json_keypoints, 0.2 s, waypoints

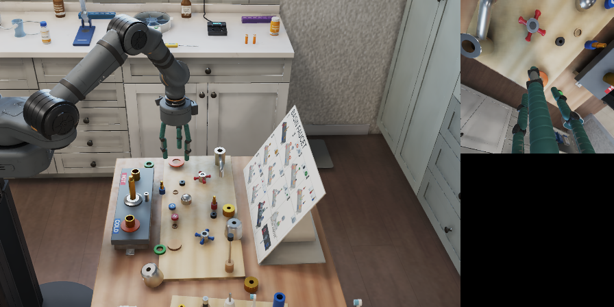R 498 203 62, 0 0 -100, -17 -99 0, 68. Base. Camera 532 -1168 1093, 9 79 -60, 100 -8 4
{"arm": {"points": [498.2, 203.3, 182.3, 505.8, 246.6, 62.3, 490.7, 160.1, 62.3]}, "base": [0.0, 0.0, 0.000]}

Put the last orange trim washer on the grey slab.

{"arm": {"points": [494.8, 201.3, 154.9, 502.5, 244.0, 34.8, 487.2, 157.5, 35.1]}, "base": [-0.5, 0.0, 0.000]}
